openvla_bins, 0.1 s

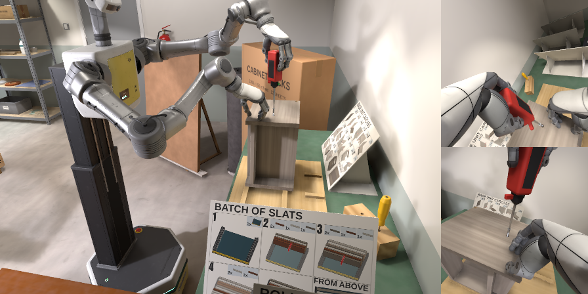R 132 -131 1202, 14 67 73, 97 5 -24, 24, tips 15 31 134, 24 70 136, 7 71 135, -11 72 131. L 199 -295 1141, 5 89 45, -68 -30 67, 35, tips 14 -25 134, 25 -75 135, 7 -76 135, -12 -66 130. Base. Camera 1509, -3 -89 -45

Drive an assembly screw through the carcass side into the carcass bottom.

128 128 128 128 128 128 58 128 128 128 128 128 128 128 128 128 128 128 128 128 128 128 128 128 128 49 128 128 128 128 128 128 128 128 128 128 125 129 128 128 128
